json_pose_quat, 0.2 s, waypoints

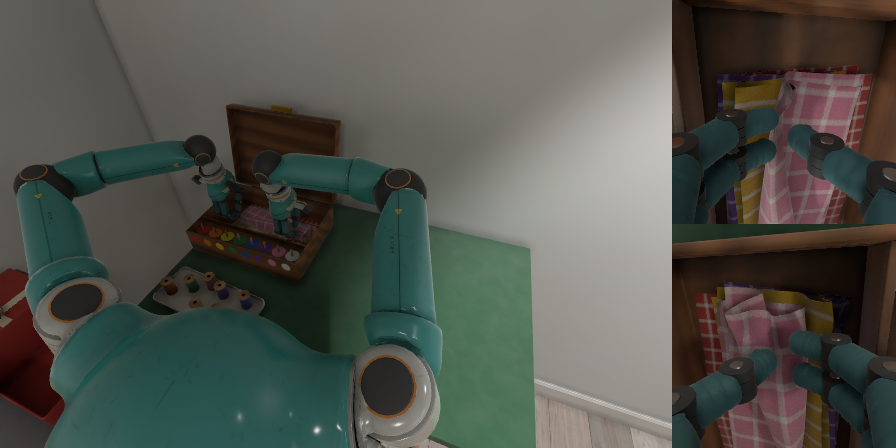R 542 80 851, 24 -4 -97, -96 14 -24, 8, tips 0 -13 144, 12 11 146, -12 12 145. L 573 266 854, 24 -3 -97, 96 -14 24, 6, tips 0 11 144, 12 -12 145, -12 -12 146. Base. Camera -76 -214 1479, 71 20 -68, 24 -97 -3
{"right": {"position": [0.542, 0.080, 0.851], "rotation": [0.077, -0.649, 0.751, -0.092], "gripper": 0.008, "thumb": [0.000, -0.013, 0.144], "index": [0.012, 0.011, 0.146], "middle": [-0.012, 0.012, 0.145]}, "left": {"position": [0.573, 0.266, 0.854], "rotation": [0.091, 0.750, 0.649, 0.083], "gripper": 0.006, "thumb": [0.000, 0.011, 0.144], "index": [0.012, -0.012, 0.145], "middle": [-0.012, -0.012, 0.146]}, "base": [0.000, 0.000, 0.000]}

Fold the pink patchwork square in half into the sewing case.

{"right": {"position": [0.542, 0.081, 0.852], "rotation": [0.080, -0.649, 0.752, -0.090], "gripper": 0.026, "thumb": [0.000, -0.022, 0.146], "index": [0.012, 0.021, 0.147], "middle": [-0.012, 0.021, 0.147]}, "left": {"position": [0.572, 0.266, 0.855], "gripper": 0.027, "thumb": [0.000, 0.023, 0.145], "index": [0.012, -0.022, 0.147], "middle": [-0.012, -0.021, 0.147]}}
